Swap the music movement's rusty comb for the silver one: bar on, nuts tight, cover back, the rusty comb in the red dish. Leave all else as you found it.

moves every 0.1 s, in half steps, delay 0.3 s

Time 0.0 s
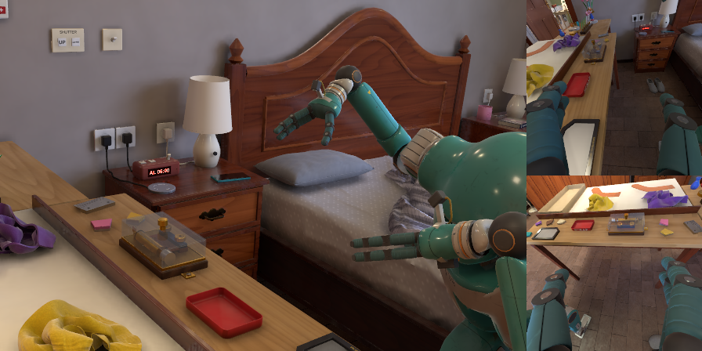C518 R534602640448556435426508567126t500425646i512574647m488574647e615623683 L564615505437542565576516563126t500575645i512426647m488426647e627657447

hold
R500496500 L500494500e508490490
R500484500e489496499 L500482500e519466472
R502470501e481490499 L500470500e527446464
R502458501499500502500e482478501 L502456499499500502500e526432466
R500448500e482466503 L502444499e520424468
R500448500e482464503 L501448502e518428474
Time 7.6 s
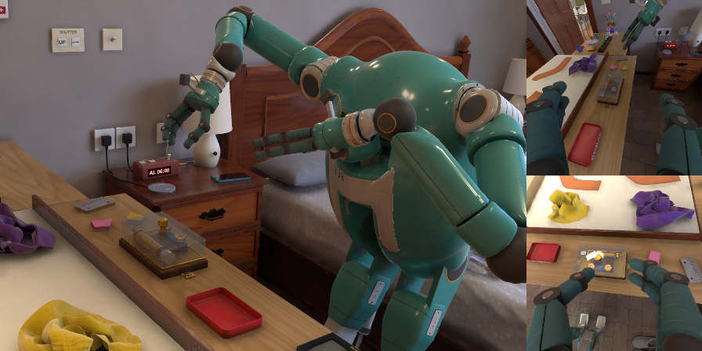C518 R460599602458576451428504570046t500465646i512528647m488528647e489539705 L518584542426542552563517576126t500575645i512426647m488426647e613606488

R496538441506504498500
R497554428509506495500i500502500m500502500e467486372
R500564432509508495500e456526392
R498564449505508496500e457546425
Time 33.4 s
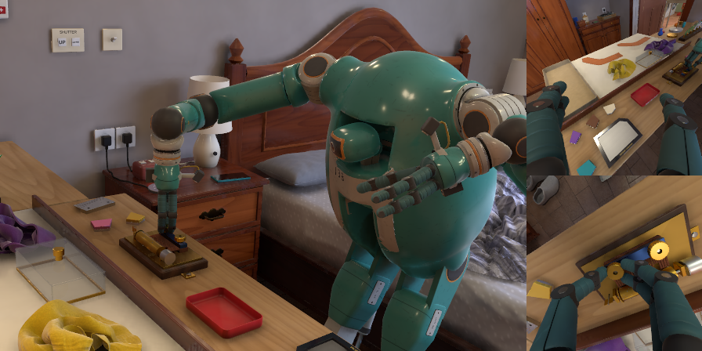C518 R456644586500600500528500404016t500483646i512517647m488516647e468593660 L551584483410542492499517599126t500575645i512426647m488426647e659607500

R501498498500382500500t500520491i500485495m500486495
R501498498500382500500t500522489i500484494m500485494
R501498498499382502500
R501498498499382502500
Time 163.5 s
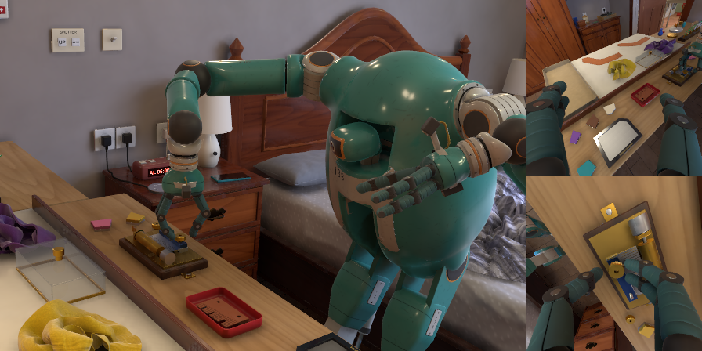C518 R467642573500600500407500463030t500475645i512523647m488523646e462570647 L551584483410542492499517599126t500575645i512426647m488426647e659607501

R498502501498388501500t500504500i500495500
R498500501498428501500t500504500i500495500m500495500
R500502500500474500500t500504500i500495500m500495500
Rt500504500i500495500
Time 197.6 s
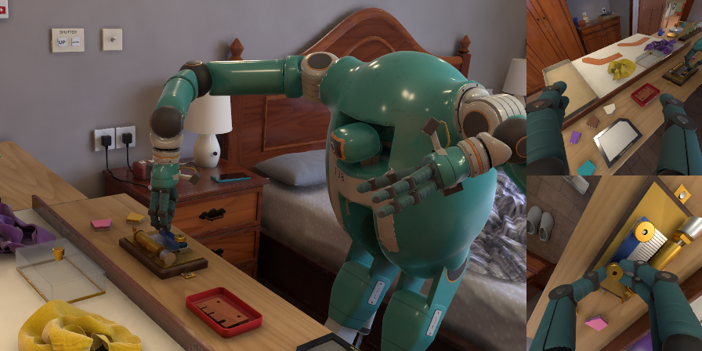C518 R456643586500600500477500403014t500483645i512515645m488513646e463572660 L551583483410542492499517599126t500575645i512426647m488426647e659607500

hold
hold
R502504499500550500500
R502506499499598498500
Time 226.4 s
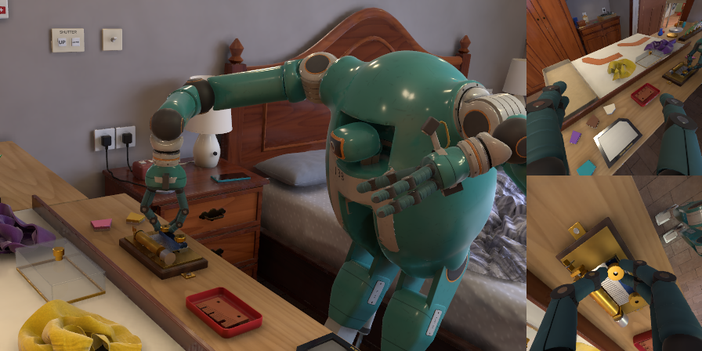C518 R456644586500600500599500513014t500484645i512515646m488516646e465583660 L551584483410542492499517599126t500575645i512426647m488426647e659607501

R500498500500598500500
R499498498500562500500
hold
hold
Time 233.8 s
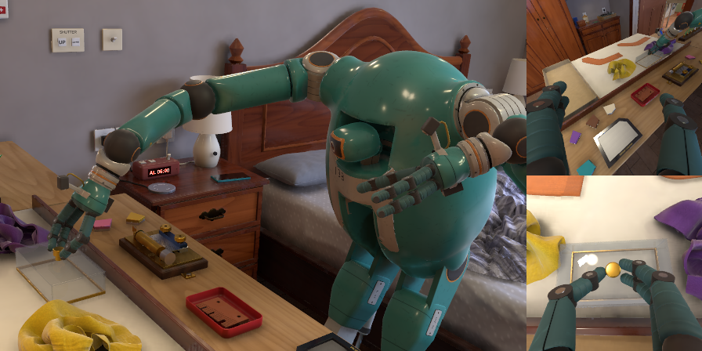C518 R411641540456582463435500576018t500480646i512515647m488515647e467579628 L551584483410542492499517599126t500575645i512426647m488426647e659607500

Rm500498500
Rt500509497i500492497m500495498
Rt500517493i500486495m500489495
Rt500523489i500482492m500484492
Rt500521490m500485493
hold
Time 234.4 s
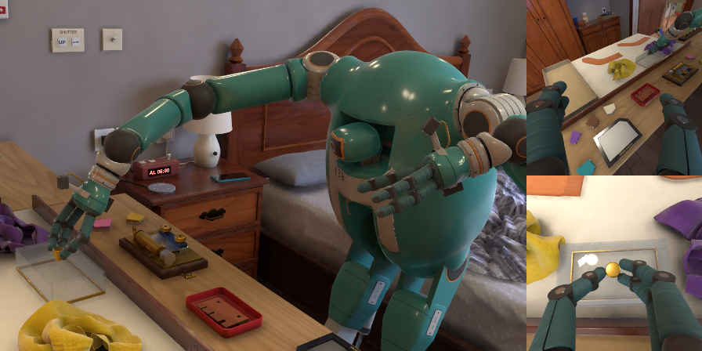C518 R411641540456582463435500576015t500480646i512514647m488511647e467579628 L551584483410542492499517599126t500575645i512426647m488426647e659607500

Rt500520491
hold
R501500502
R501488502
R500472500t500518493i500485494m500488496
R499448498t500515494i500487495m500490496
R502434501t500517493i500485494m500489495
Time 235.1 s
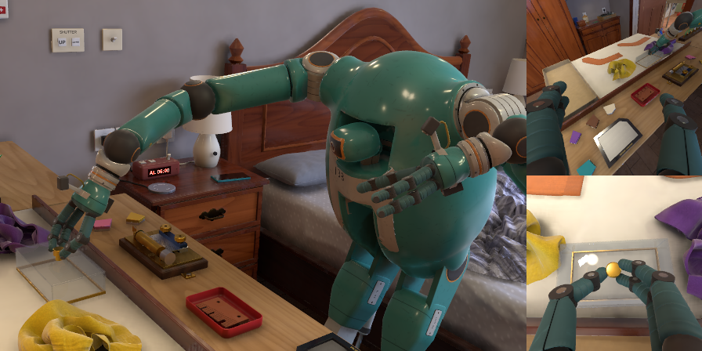C518 R411641539457582463435500576011t500483645i512513647m488510645e467579628 L551584483410542492499517599126t500575645i512426647m488426647e659607500

R516430512t500519492i500483493m500487494
R534438526t500520491m500486494
R560458546500502500500i500482492m500487494
R582480565
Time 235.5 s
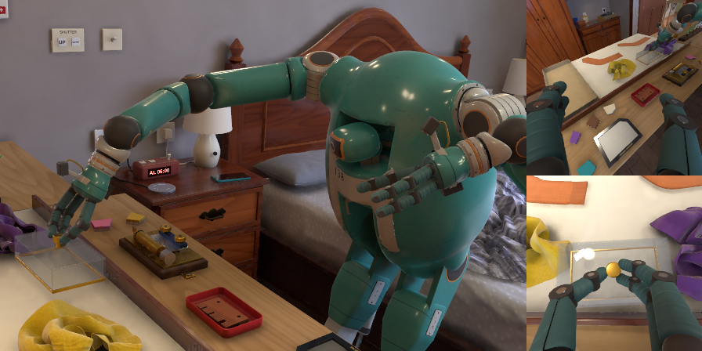C518 R412632540457582463435500576012t500483645i512514647m488510646e465575630 L551583483410542492499517599126t500575645i512426647m488426647e659607500

R595494576
R598498577499502498500m500490496e498482583
R600500577e503482574
R597502575502502499500e505486565
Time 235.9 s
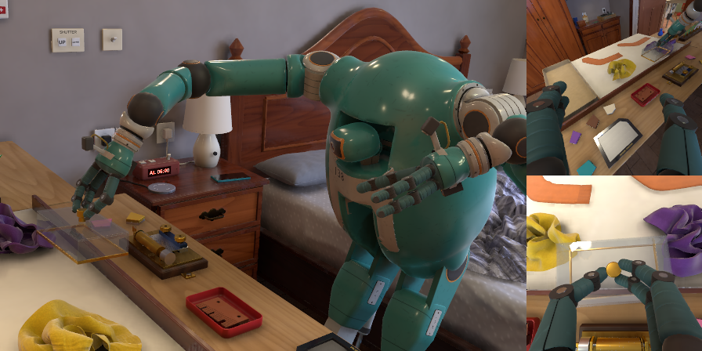C518 R424622549456582464436500577010t500483645i512514647m488508645e462569644 L551584483410542492499517599126t500575645i512426647m488426647e659607500

R587504568502502499500e508490552
R574510559e507496542
R552508540e505498528
R532516525e504504514
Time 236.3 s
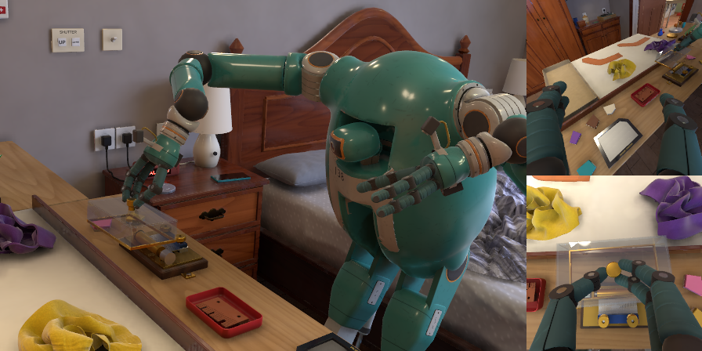C518 R445622567455582464437500578010t500483645i512514647m488508645e463565662 L551583483410542492499517599126t500575645i512426647m488426647e659607500

R513508509500502500500
hold
hold
hold
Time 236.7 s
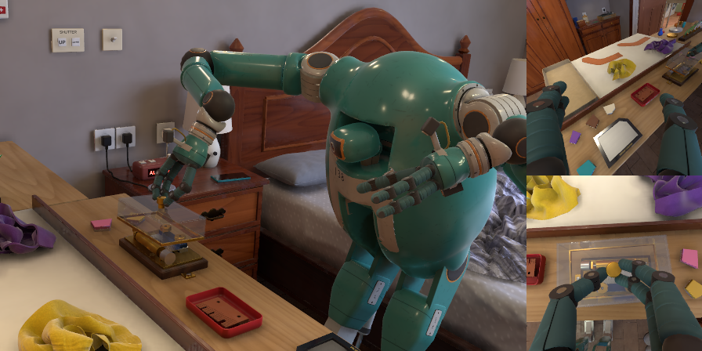C518 R457624576456582465438500578010t500483645i512514647m488508645e464565668 L551584483410542492499517599126t500575645i512426647m488426647e659607500

hold
hold
hold
R501504502505502495500
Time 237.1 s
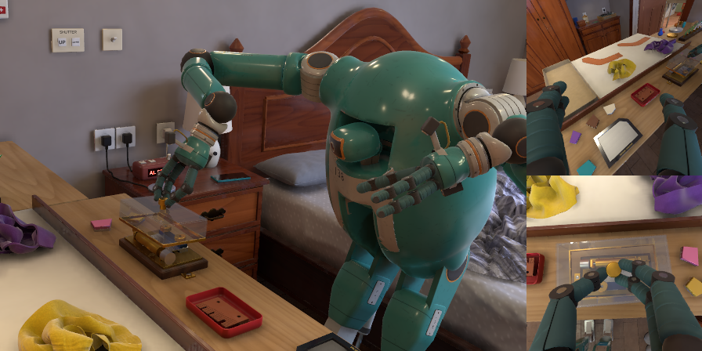C518 R458625576455582465439500579010t500483645i512514647m488508645e464566668 L551584483410542492499517599126t500575645i512426647m488426647e659607500

R499512502508504492500
R498520501509504494500
R500526500507504496500
R501532502i500481491
R501532502
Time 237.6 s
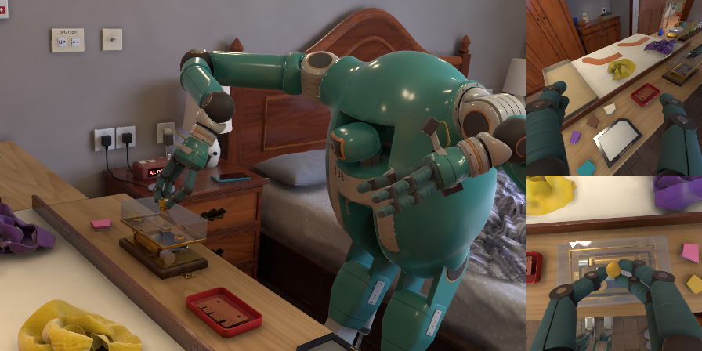C518 R458626577458585468440500580010t500483645i512514647m488508645e464566667 L551584483410542492499517599126t500575645i512426647m488426647e659607500

R500526500
R500518500
R500516500
R500512500
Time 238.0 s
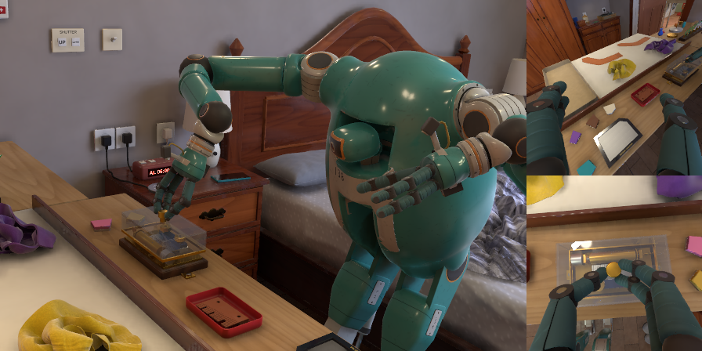C518 R458633577459587472441498581010t500483645i512514647m488508645e463569665 L551584483410542492499517599126t500575645i512426647m488426647e659607500

hold
hold
hold
Rt500520491m500491497
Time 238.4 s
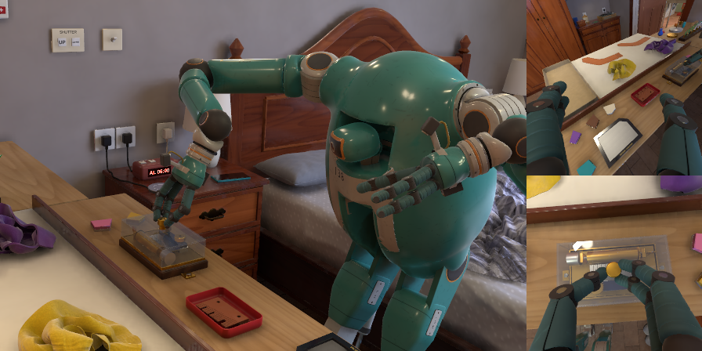C518 R457637577459587472441498581010t500483645i512514647m488508645e464572664 L551584483410542492499517599126t500575645i512426647m488426647e659607500

R500502500t500510496i500490496m500495498
Rt500499500i500499500m500499500
Rt500498500i500501500m500501500
Rt500498500i500503500m500503500
Rt500497500i500504500m500505500
Rt500493500i500509500m500514501
R500500500t500490500i500510500m500516501
Rt500494500
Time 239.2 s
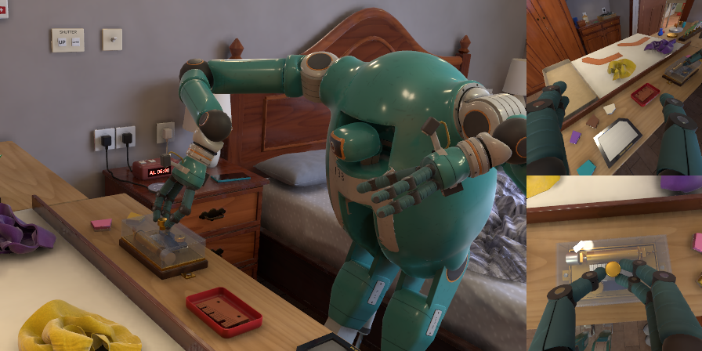C518 R457637577459587472441498581014t500480645i512515647m488508645e464572665 L551584483410542492499517599126t500575645i512426647m488426647e659607500

Rt500498500m500508501
Rt500501500m500505501
R500494500m500504501
R500484500
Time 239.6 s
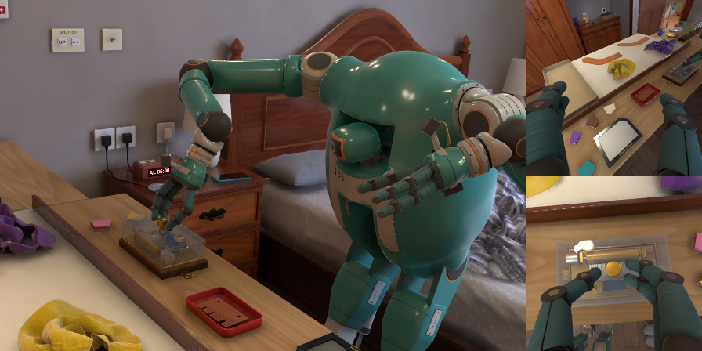C518 R458637577459587472441498581034t500472645i512525647m488523646e464572664 L551584483410542492499517599126t500575645i512426647m488426647e659607500

R502464501498498501500t500492500i500508500m500509500
R506444507497496503500t500491500i500509500
R509428510495496505500
R511420511493494506500e505452528
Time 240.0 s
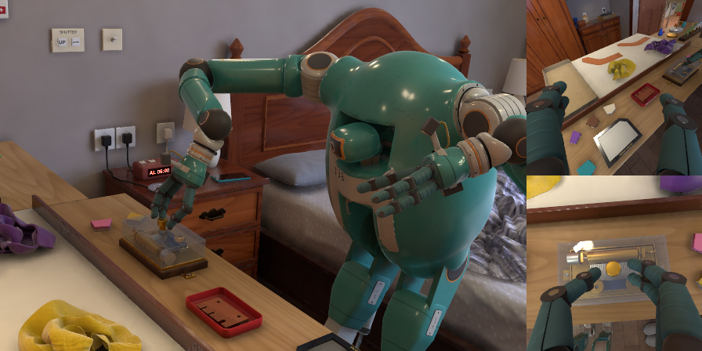C518 R458636577459587472441498581037t500473645i512526647m488527647e463571665 L551584483410542492499517599126t500575645i512426647m488426647e659607500

R513418511491494506500e508450529
R513424511491494506500e511456524
R510438508495494505500
R505458505497496503500
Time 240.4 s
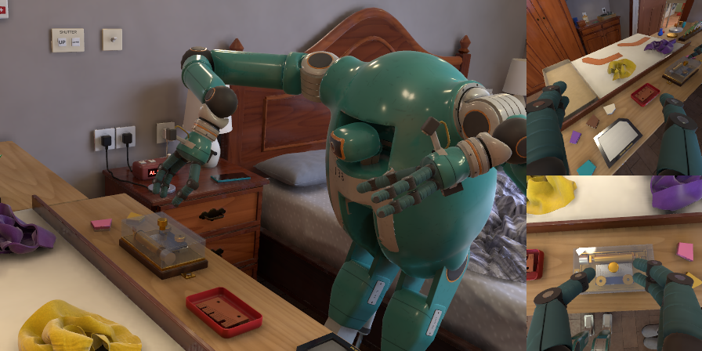C518 R459621579457584467438499579053t500464645i512534647m488535647e464563669 L551584483410542492499517599126t500575645i512426647m488426647e659607500

R503478503
R501492502
hold
hold
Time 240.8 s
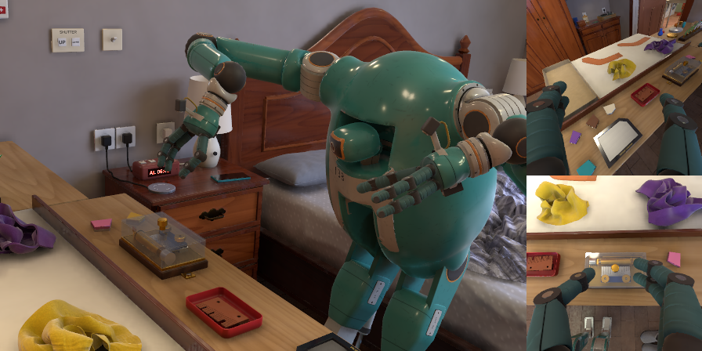C518 R462607580455581462435500576054t500464645i512535647m488535647e466555674 L551584483410542492499517599126t500575645i512426647m488426647e659607500

hold
hold
hold
hold
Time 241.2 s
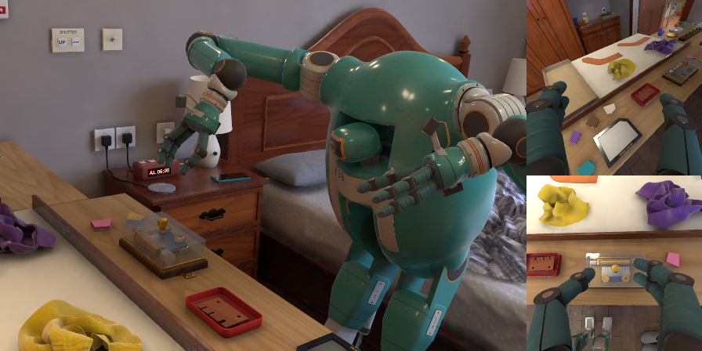C518 R462606581455580461435500576054t500464645i512535647m488535647e466555675 L551584483410542492499517599126t500575645i512426647m488426647e659607500

hold
hold
hold
hold
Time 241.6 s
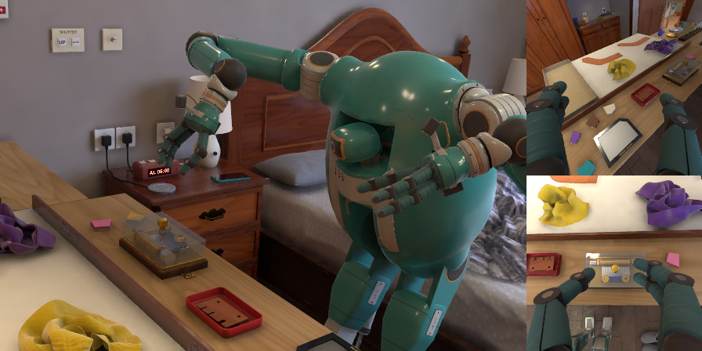C518 R462606581455580461435500576054t500464645i512535647m488535647e466555675 L551584483410542492499517599126t500575645i512426647m488426647e659607500

hold
hold
hold
hold
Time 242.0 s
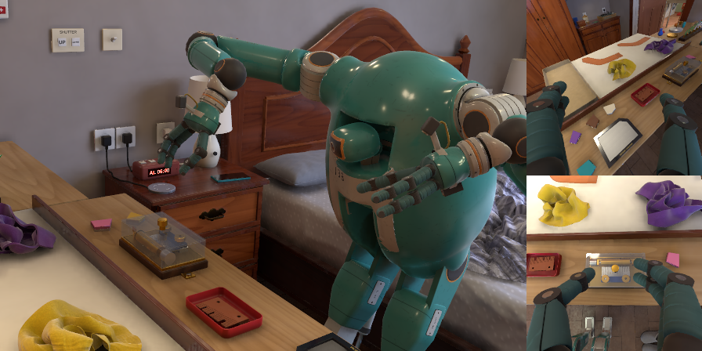C518 R462606581455580461435500576054t500464645i512535647m488535647e466555675 L551584483410542492499517599126t500575645i512426647m488426647e659607500

done
